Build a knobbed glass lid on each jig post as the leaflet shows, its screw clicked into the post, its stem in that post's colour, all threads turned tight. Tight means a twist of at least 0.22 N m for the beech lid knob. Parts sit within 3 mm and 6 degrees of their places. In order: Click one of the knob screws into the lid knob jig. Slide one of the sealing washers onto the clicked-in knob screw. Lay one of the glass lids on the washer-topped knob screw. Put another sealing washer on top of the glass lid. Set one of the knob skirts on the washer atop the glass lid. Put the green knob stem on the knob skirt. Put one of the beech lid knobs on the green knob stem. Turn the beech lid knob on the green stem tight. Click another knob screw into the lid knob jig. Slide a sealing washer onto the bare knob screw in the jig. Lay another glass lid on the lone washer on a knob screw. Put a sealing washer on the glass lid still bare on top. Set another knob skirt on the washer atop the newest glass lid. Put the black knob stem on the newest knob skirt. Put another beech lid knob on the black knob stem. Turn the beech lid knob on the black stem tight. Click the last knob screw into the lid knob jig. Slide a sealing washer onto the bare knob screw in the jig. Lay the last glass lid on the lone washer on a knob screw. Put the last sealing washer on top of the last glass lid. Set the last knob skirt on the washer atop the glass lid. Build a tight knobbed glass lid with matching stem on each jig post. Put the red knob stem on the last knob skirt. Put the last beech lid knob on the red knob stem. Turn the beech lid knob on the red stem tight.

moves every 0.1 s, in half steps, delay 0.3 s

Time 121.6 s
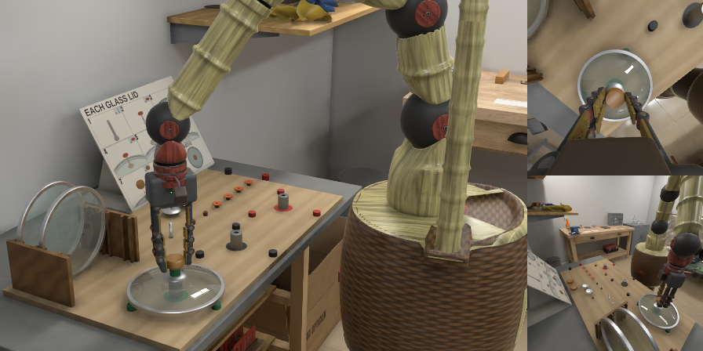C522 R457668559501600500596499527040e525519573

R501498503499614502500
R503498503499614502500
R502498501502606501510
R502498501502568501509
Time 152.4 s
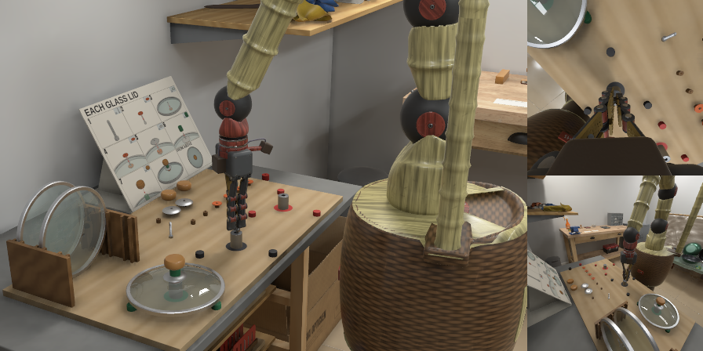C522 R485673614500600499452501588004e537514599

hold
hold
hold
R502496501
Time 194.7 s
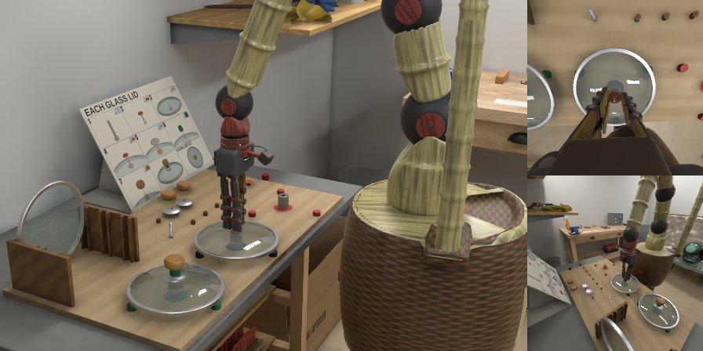C522 R486674615501600500547500588023e531511602

hold
hold
hold
hold
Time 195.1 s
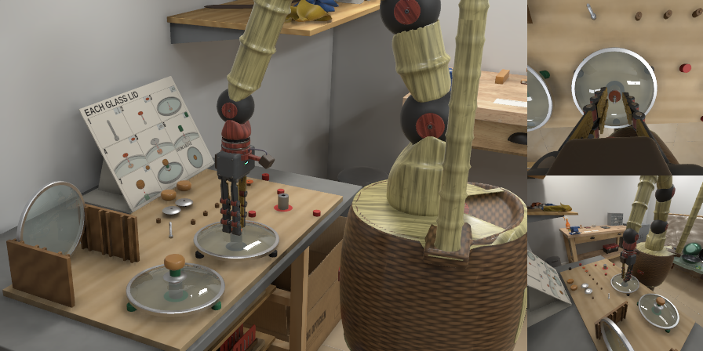C522 R486675615500600499547500588034e530511602

R499482504
R494468511500498500523
R476462530500496500500
R458468549500492500500
R437480566500482500500
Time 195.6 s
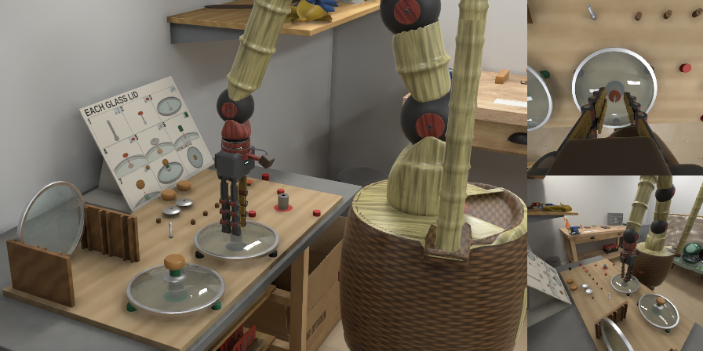C522 R486674615501600499547500588036e531511602

R427490577501472498500
R423500582501462498500
R423504582502456501500
R425508581501452503500
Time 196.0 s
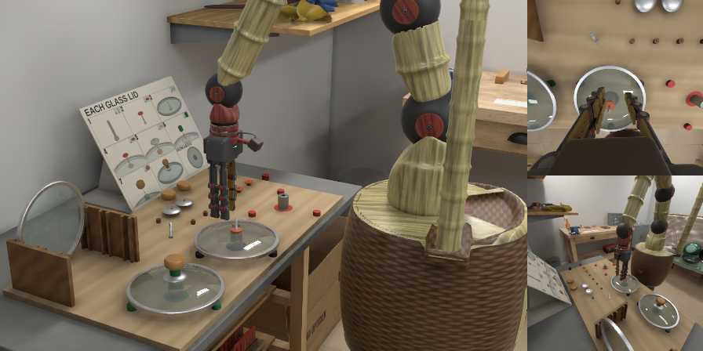C522 R477668624500600499540501592044e531511605

R426512579501452503500
R427518575501452503500
R434522569501454503500
R445524556501462503500
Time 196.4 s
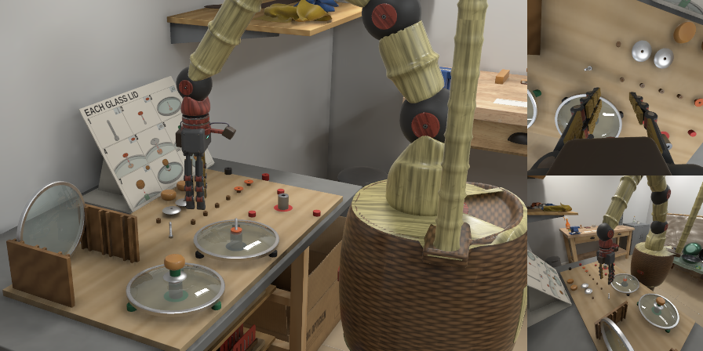C522 R458670643501600499506501600059e519522617

R461526543502472501500
R478524524502482501500
R490520509
R499510502501498503500
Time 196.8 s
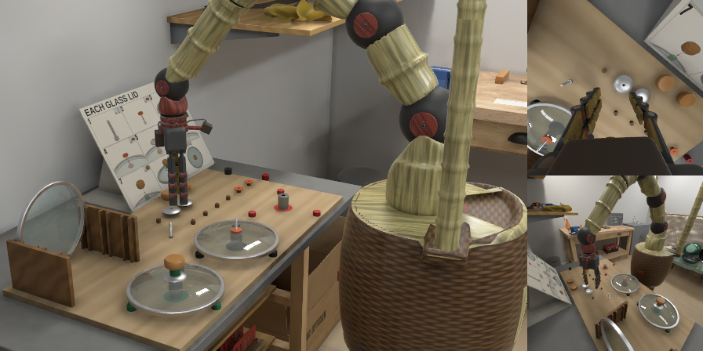C522 R446674656501600499478502598058e512530623

hold
hold
hold
hold
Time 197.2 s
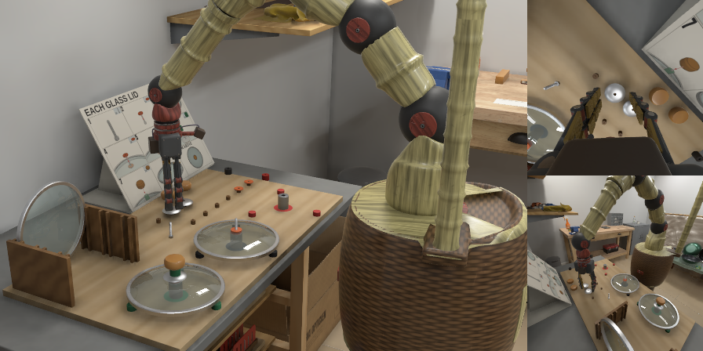C522 R443679659502600499470501595059e509535625

hold
R501498496
hold
hold
hold
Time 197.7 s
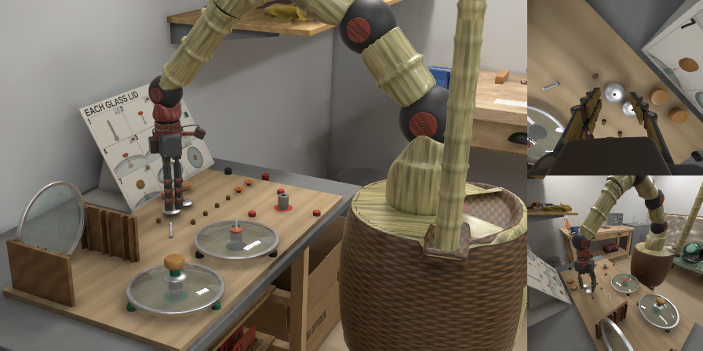C522 R443679659501600499470501595058e509535625

R501508498
R501522498
R501526498
R502518501
R502506501
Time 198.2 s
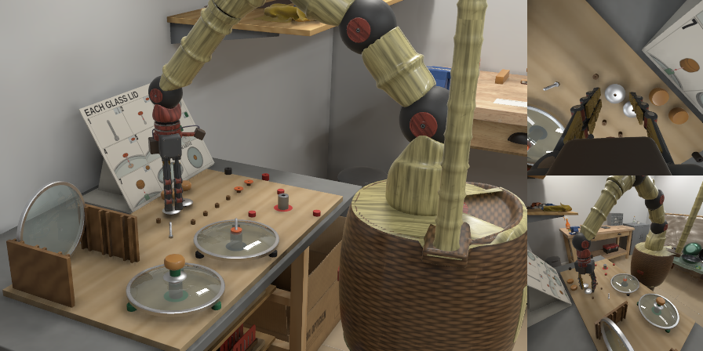C522 R442680659501600499470501595059e508536625

hold
hold
R503496499500500500482
hold
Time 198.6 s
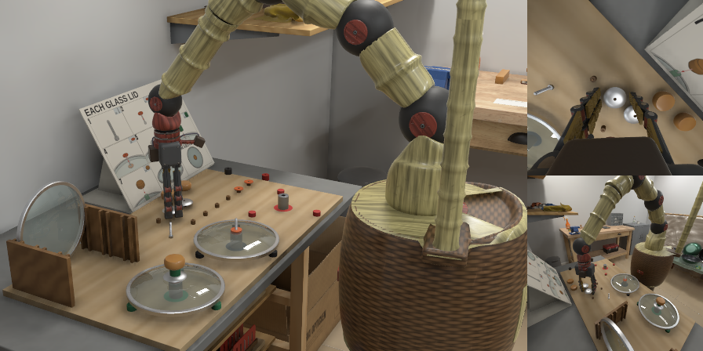C522 R442685659501600499470501595059e507538626

hold
hold
hold
hold
hold
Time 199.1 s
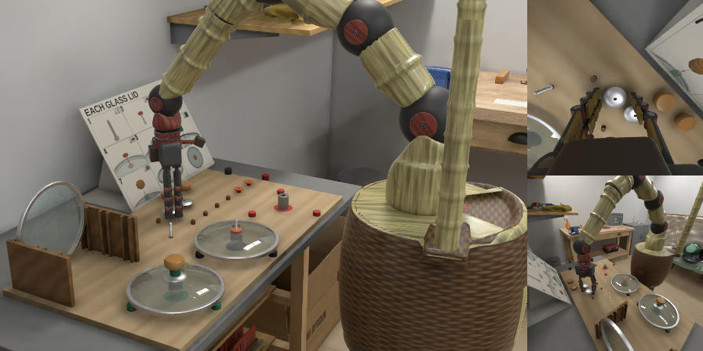C522 R442685659501600499470501595058e507538626

hold
hold
R503498499502500501495
hold
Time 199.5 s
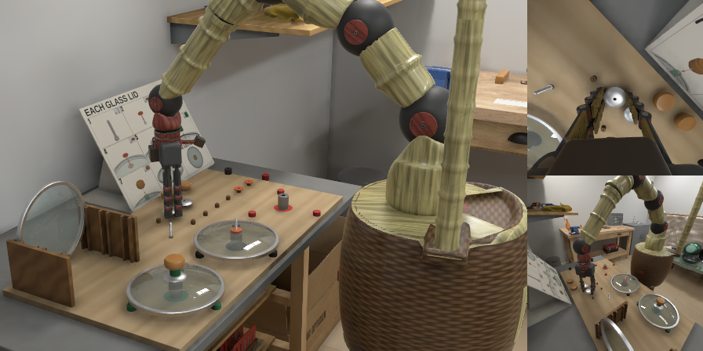C522 R442685659501600499470501595045e507538626

R503498499500500500500
hold
hold
hold
hold
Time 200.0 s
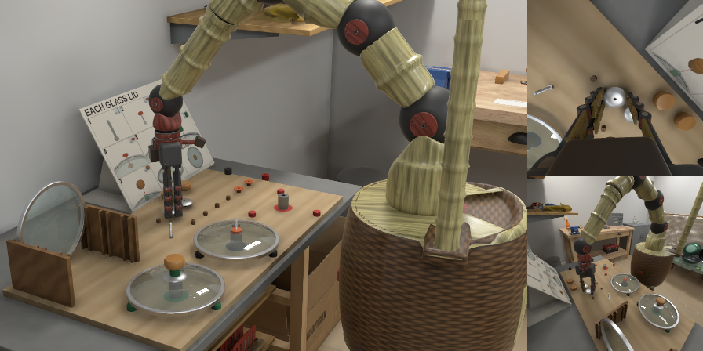C522 R442685659501600500470500595045e507538626

R503482497
R507464492500502500500
R523448479500512500500
R541446460500520500500
R555446444500528500500
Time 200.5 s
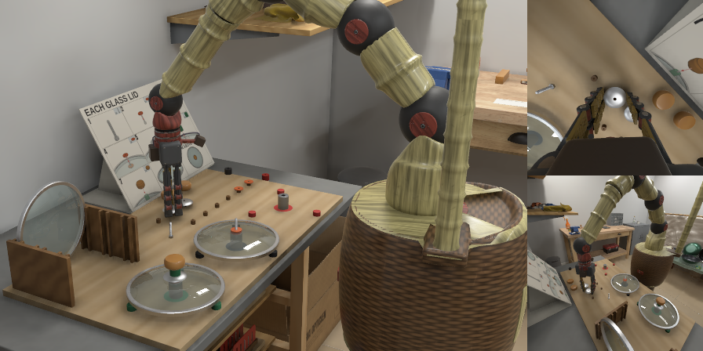C522 R443683658501600500470501596045e507538626

R565450434500532500500
R568456431498534499500
R571462430498536499500
R571466430499538497500
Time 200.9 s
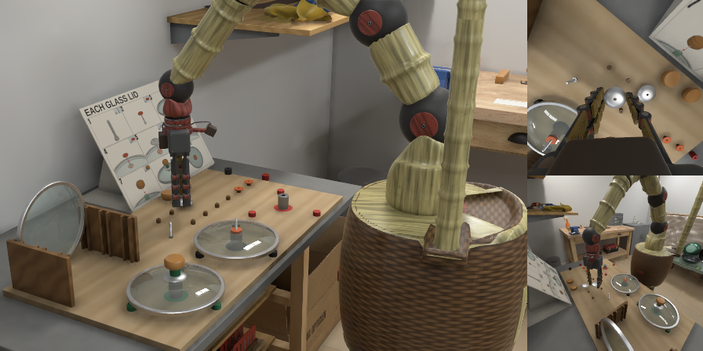C522 R451672649500600500486500599045e515527620

R573472429499538497500
R574476427498536499500
R573480429498536499500
R567488433498534499500
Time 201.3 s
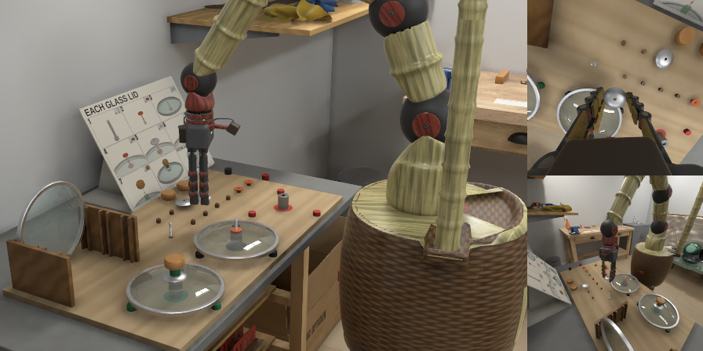C522 R468664633500600501516499599045e529513608

R560498441496530499500
R546510455496524499500
R532520471499516497500
R516522487498508499500
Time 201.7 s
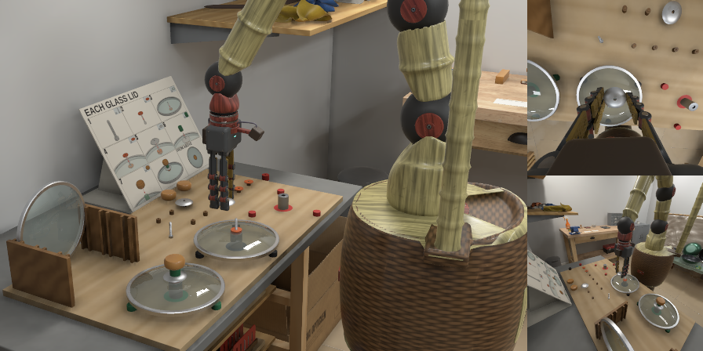C522 R480662620500600501537500593045e537507602

R508520496
R504510501
hold
hold
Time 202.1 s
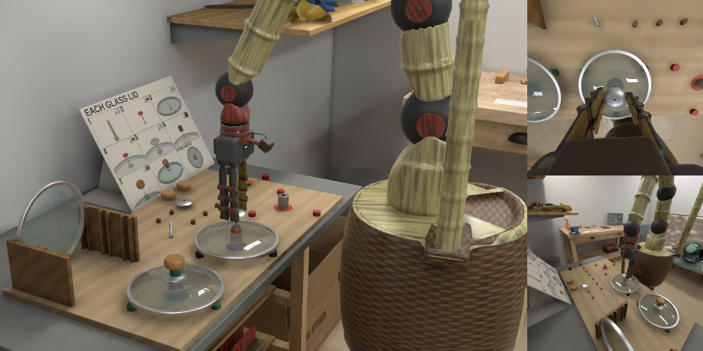C522 R486666615501600499546500589045e538507600

hold
R502498501
hold
R501498503
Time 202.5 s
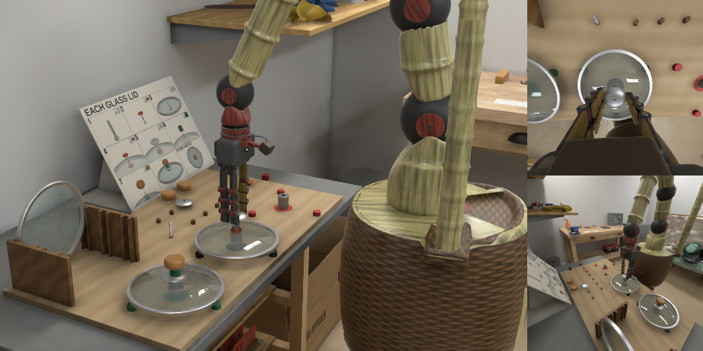C522 R486667615501600499546501589045e537508600

hold
hold
hold
R504502501
